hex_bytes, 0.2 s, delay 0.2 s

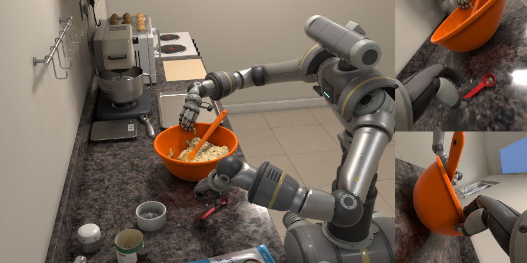R -55 751 1454, -36 71 -61, 21 -57 -79, 0, tips 13 30 104, 17 41 105, 4 43 105, -10 46 103, -23 39 91. L 19 819 1092, 5 100 5, 70 0 -71, 34, tips 12 -16 105, 20 -62 105, 5 -62 105, -9 -34 56, -18 -33 50. Camera 1769, -1 46 89, 100 3 0

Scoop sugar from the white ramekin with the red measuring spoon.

800800800800800800FFF80080080080080080080080080080080080080080080080780382C800800800953800800800800800800800800800800800800800800800
